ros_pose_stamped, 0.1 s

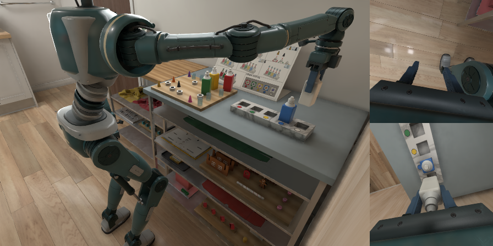R 473 -633 1043, -1 1 -100, 100 -9 -1, 42. L 144 290 462, -1 0 -100, -1 -100 0, 61. Base. Camera -311 -790 1309, 61 59 -53, 70 -71 1
right_pose: {position: {x: 0.4733, y: -0.6327, z: 1.0430}, orientation: {x: -0.738, y: -0.675, z: 0.004, w: 0.007}}
right_gripper: {position: 0.0418}
left_pose: {position: {x: 0.1437, y: 0.2897, z: 0.4621}, orientation: {x: 1.000, y: -0.004, z: -0.006, w: 0.002}}
left_gripper: {position: 0.0614}
base: {forward: 0.0000, left: 0.0000, turn_left: 0.000}

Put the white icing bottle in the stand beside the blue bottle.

right_pose: {position: {x: 0.4745, y: -0.6418, z: 1.0060}, orientation: {x: -0.726, y: -0.688, z: 0.005, w: 0.003}}
right_gripper: {position: 0.0358}
left_pose: {position: {x: 0.1436, y: 0.2895, z: 0.4623}, orientation: {x: 1.000, y: -0.004, z: -0.006, w: 0.002}}
